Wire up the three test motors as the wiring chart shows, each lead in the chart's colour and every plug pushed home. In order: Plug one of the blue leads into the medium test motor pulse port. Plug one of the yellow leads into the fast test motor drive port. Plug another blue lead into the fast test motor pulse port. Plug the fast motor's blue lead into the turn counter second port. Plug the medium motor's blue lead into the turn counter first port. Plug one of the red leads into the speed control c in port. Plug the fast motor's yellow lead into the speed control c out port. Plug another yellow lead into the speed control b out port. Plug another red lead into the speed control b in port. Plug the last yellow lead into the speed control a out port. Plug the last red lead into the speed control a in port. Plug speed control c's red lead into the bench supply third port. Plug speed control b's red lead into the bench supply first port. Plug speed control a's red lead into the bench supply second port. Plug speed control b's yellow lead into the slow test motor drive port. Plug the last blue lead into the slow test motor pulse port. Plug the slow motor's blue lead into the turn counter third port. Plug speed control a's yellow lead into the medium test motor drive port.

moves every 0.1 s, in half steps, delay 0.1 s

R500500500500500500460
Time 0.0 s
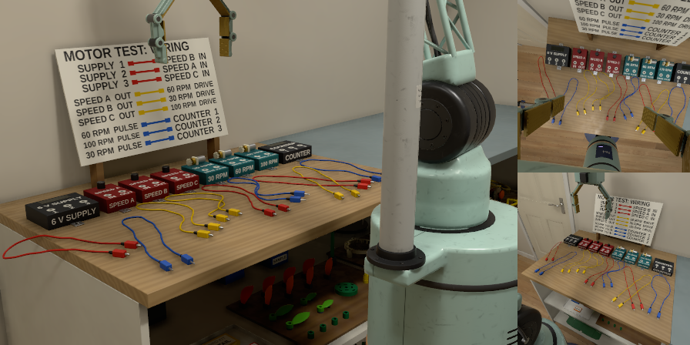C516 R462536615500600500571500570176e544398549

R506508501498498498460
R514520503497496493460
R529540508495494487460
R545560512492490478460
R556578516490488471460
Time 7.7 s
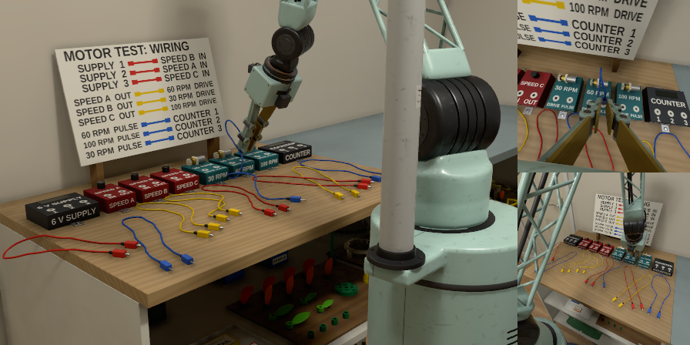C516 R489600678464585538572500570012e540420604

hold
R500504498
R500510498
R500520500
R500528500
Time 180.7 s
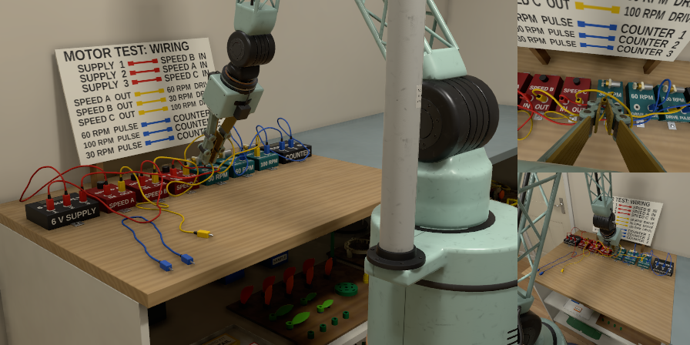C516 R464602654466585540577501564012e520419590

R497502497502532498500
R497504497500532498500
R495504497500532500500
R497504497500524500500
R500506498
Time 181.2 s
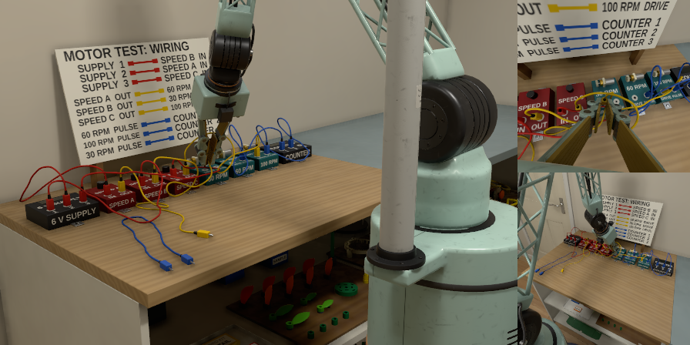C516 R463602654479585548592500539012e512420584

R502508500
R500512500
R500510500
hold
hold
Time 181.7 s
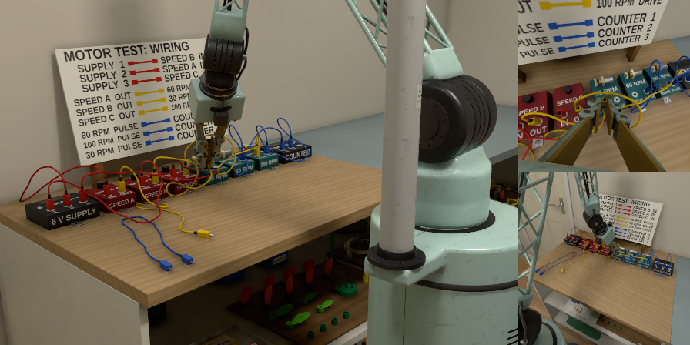C516 R463604653481585550594500535012e509422584

R500512500
R500518500
R500522500
R502520502
R502520502
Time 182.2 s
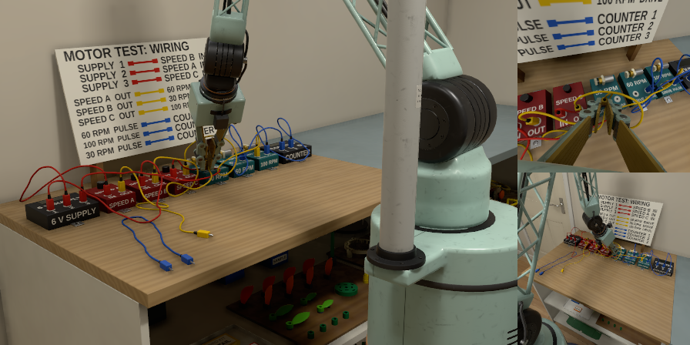C516 R463606653481584551594500535012e507423585

hold
hold
R502510502
R502502502
R502500502
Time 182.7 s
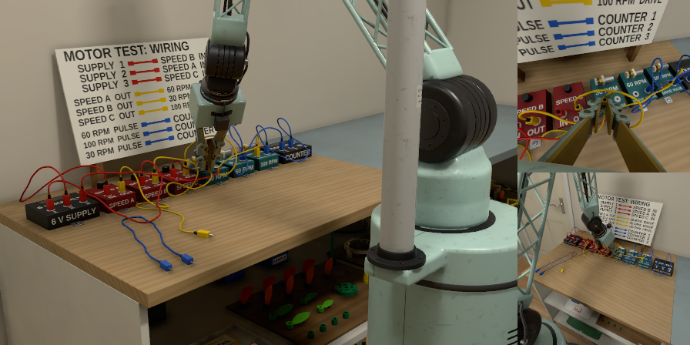C516 R463606653481584551594500535012e507423585

hold
hold
hold
R500500502500502498518
hold
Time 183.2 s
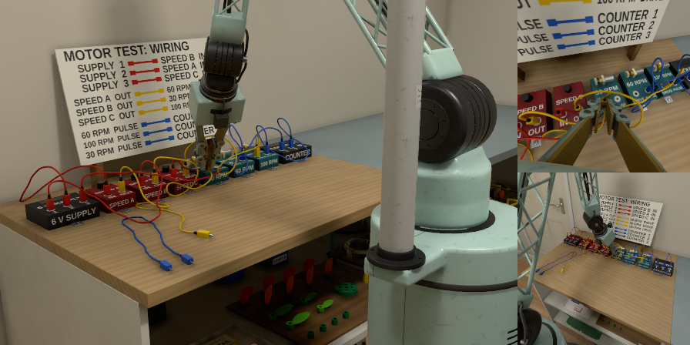C516 R463606653482585549594500535012e508423585

hold
hold
R500498498
R503488495498500502500
R505472487495500505500
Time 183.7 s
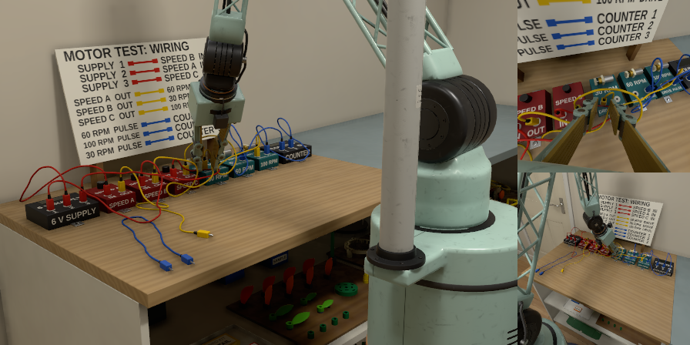C516 R463606653482585550594500535030e508423585

R507446477492502509500
R507426467489502512500
R505412458484500515500
R500412451483498515500
R497426440477496513500
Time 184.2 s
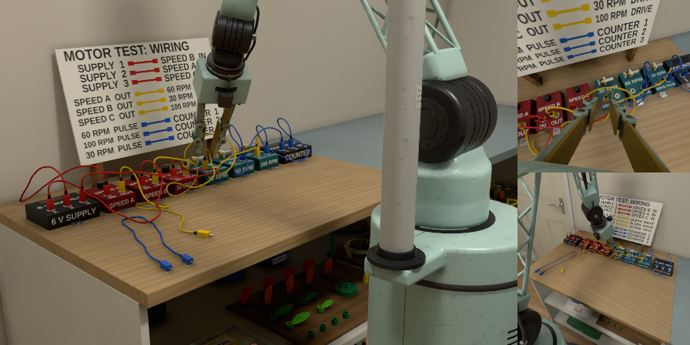C516 R464591646475586544594510533030e523411574

R491448427474494509500
R488478412471492504500
R485500397467490501500
R485514390464488496500
R485518388462486494500
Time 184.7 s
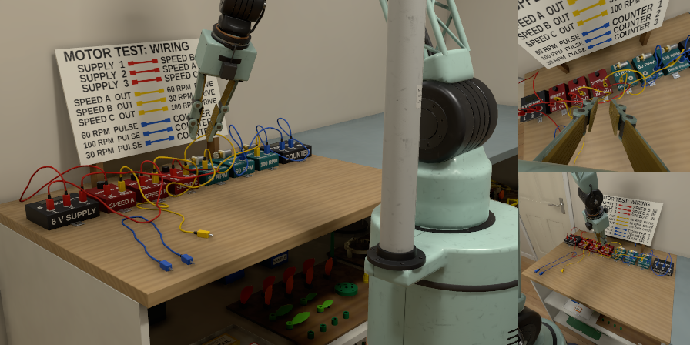C516 R463580626468592523591523534030e536403562

R487518387461486492500
R487520389461486492500
R485520388461484490500
R486524393462484486500
R487528397463484484500
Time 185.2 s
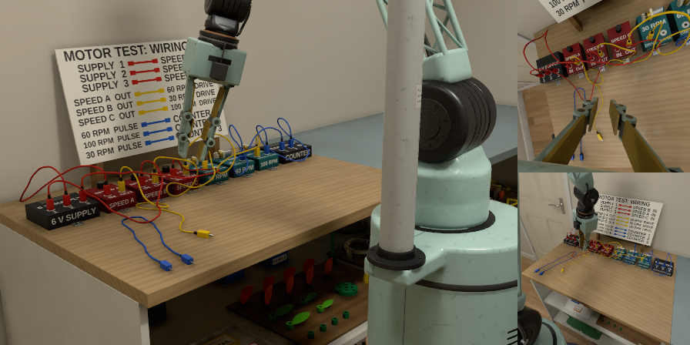C516 R460585597475596491589527536030e530404562

R489528399463484484500
R490528402463484482500
R490526406465484480500
R490526406466482478500
R492526406468482479500
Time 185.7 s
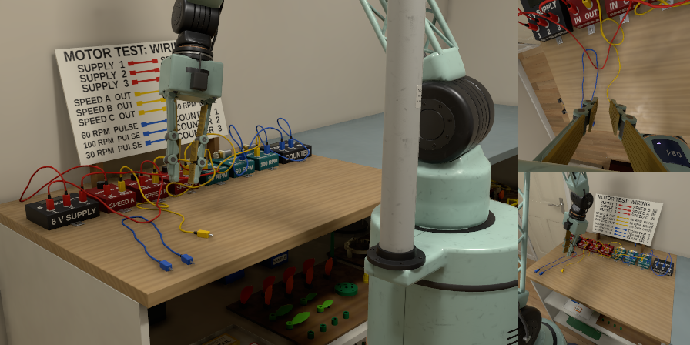C516 R458592571495592462588522541030e513413567

R489528410470482477500
R490526412470482477500
R492526414472480476500
R493526417475480474500
R495530429475484474500
